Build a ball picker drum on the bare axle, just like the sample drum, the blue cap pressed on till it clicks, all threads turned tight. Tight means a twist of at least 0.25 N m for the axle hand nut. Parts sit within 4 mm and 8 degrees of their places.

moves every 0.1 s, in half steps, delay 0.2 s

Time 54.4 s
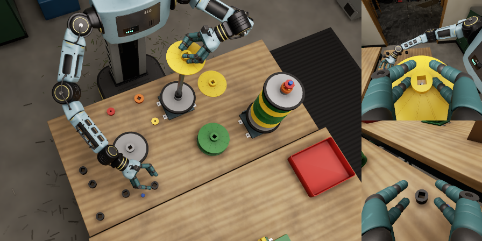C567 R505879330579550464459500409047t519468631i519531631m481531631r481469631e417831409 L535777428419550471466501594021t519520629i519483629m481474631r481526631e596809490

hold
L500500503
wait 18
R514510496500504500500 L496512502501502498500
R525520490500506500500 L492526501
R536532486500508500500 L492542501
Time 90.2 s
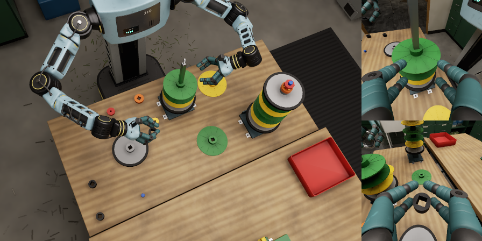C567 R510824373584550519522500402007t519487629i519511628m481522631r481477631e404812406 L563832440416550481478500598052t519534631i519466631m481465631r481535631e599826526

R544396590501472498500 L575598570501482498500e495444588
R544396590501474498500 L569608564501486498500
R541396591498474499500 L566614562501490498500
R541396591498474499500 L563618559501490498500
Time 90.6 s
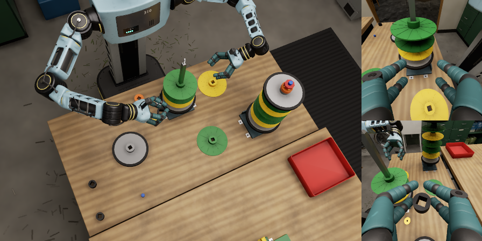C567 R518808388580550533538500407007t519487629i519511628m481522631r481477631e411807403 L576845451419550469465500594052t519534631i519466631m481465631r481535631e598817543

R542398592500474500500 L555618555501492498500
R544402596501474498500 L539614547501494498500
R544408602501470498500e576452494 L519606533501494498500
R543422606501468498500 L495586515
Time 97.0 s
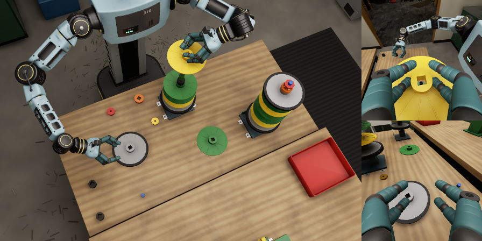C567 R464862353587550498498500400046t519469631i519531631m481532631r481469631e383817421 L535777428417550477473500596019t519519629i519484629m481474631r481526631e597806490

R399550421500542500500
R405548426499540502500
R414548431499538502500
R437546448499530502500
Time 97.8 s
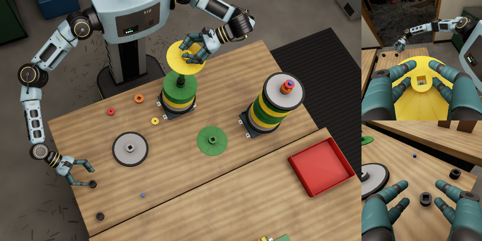C567 R437878331579550465460500408046t519469631i519531631m481532631r481469631e386824421 L535777428416550476473500596019t519519629i519484629m481474631r481526631e597806490

hold
hold
hold
hold
R503498503 L503498505
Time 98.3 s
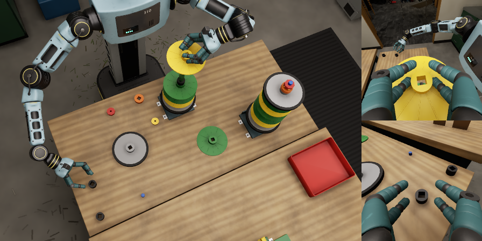C567 R436879330579550464458500409046t519469631i519531631m481532631r481469631e387824421 L535777428416550476473500596019t519519629i519484629m481474631r481526631e597806490

R505496504
L503500505
hold
hold
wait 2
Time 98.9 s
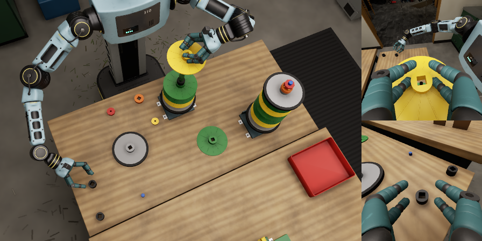C567 R437879330579550464458500409046t519469631i519531631m481532631r481469631e387824421 L535777428416550476473500596019t519519629i519484629m481474631r481526631e597807490

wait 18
R514510496 L496510502498500499500
R528522489 L490524499
R536534486 L490540499500500497500
R536540486 L494548500
R528538489 L497552503
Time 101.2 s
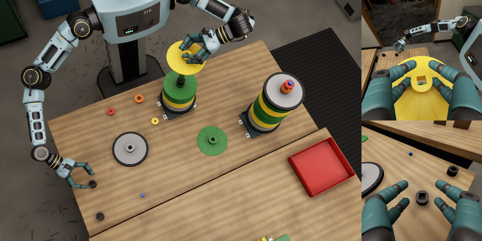C567 R439881329579550464458500409046t519469631i519531631m481532631r481469631e390827420 L534780428417550476473500596019t519519629i519484629m481474631r481526631e597808491

R518536494t500506500i500494500m500494500r500506500 L499554504
R508526499t500512500i500488500m500488500r500512500 L499562504
R503516503t500512500i500488500m500488500r500512500 L500572503
R500506503 L502592504
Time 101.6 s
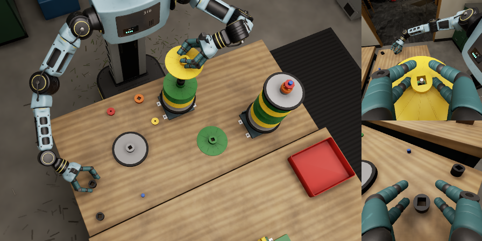C567 R443887326579550464458500409041t519472631i519529631m481529631r481471631e397831417 L534788428417551476473500596019t519519629i519484629m481474631r481526631e597813494

R500496503t500501499i500496498m500495498r500504498 L502610504
R502478504t500502498i500494497m500491496r500509496 L502624504
R505458507499498502500m500490497r500509497 L500624503
R517430517500492500500m500491497 L500606503e499536544
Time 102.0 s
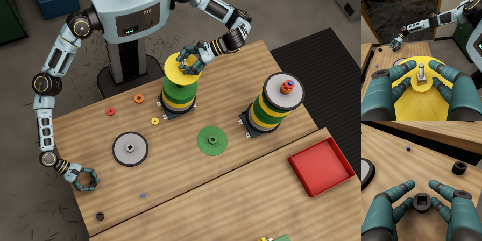C567 R443888327579550464458500409022t519481630i519519630m481523631r481477631e397831417 L534803428417550476472500596019t519519629i519484629m481474631r481526631e598821501

R531410532500484500500 L499582504r500491498
R552404550498474499500i500499500 L502552504t500504501i500496501m500505499r500495499
R567406566498466499500 L502528504t500510502i500488502m500497500r500503500
R578410575500460500500e479460500 Lt500514501i500483502m500492500r500508500
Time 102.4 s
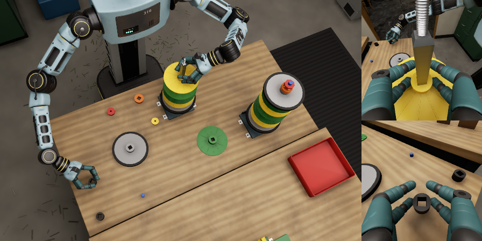C567 R446878329580550468462500407016t519483629i519515628m481523631r481477631e389825419 L534820428417550476473500596019t519519629i519483629m481474631r481526631e597826507

R582412579500458500500e488466495 L505498504t500512501m500491500r500509500
R586414582501456498500e498472490 L522488508t500507500i500491501m500493500
R586416582501456498500e506480487 L545478515m500497500r500503500
R586416582501454498500 L568470519500498500500i500498500
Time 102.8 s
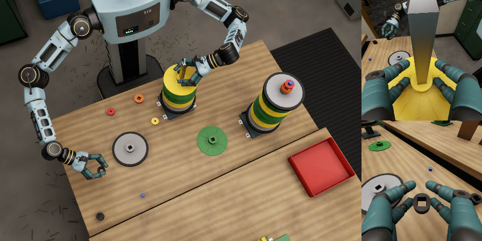C567 R459864340585550484482499402015t519483629i519514628m481523631r481477631e386819420 L534822428417551476473500596048t519533631i519468631m481467631r481533631e598826508

R586414582500456500500 L581468517499496502500
R586414582500458500500 L582472497500488500500
R584414583498460499500 L573480473500478500500
R581414583501462498500 L567488447500466500500
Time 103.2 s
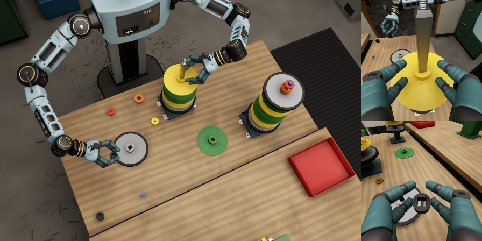C567 R472851353586550505506500400015t519483629i519514628m481523631r481477631e388817417 L544818430417550475471500596053t519535631i519466631m481466631r481534631e599823512

R579412583501466498500 L565492427500458500500
R579410583501470498500 L569496417498452499500
R577410585498474499500e533486473 L569500414498450499500
R574408585498478499500e532482475 L566510417498448499500
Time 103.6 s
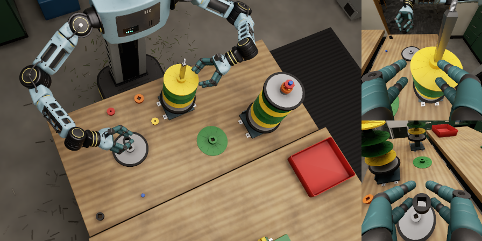C567 R486837367584550522525500403015t519483629i519514628m481523631r481477631e392816414 L556816421423550461455500589053t519535631i519466631m481466631r481534631e600822510

R572408585500482500500 L561520423500448500500
R569406586501486498500 L553538432500448500500
R568408587501490498500 L547554443498448499500
R566406589 L539572452498448499500
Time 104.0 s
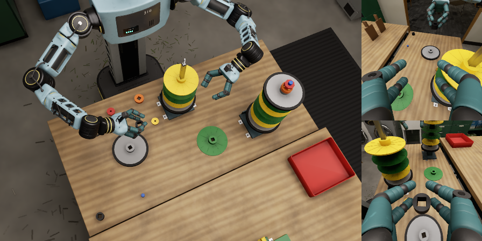C567 R498823380580551532537500407015t519483629i519514628m481523631r481477631e397813410 L566817407436551442433500574053t519535631i519466631m481466631r481534631e599822509

R563404589 L534586461498448499500
R563404589 L526602470498448499500
R561404589 L522616477498448499500
R561404589500502500500e549456476 L517626483498448499500
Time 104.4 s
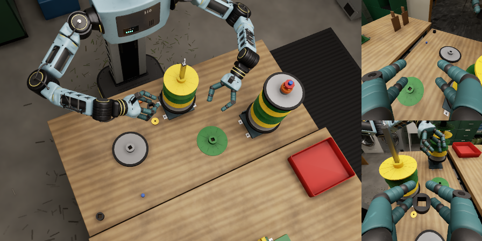C567 R509808394579550534540500408015t519483629i519514628m481523631r481477631e403809406 L574829398455551427415500552053t519535631i519466631m481466631r481534631e599825512

R561404589 L512632486497450500500
R561404589 L509634487497454500500
R562408590 L506636484497458500500e464562498
R565418590500496497500 L503636479500466500500e456566486
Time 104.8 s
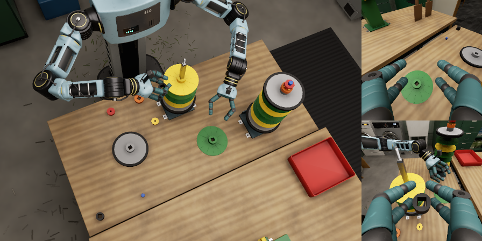C567 R519793407579551534539500408015t519483629i519514628m481523631r481477631e412801402 L578849395477551417404500526053t519535631i519466631m481466631r481534631e596831516

R566432589500492497500 L500628476500476500500e453564478
R558450576501488498500 L497610476500486500500e458552475
R547470562501486498500 L496584480e469538478
R530484539501488498500 L495552488e480522483
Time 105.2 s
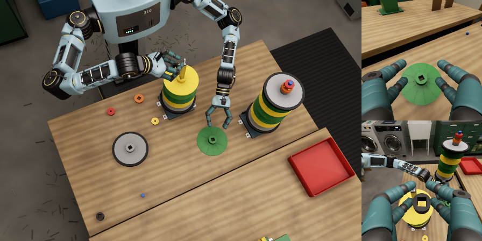C567 R530780421579551535541499409015t519483629i519514628m481523631r481477631e424793400 L579870391492550414400500509053t519535631i519466631m481466631r481534631e590841514

Le489512491
hold
hold
hold
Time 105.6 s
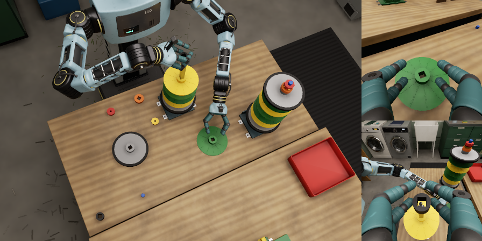C567 R535777428576550540547500412015t519483629i519514628m481523631r481477631e430792400 L579879389494550414400500507053t519535631i519466631m481466631r481534631e587844512

hold
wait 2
R494502500 L497498500
hold
hold
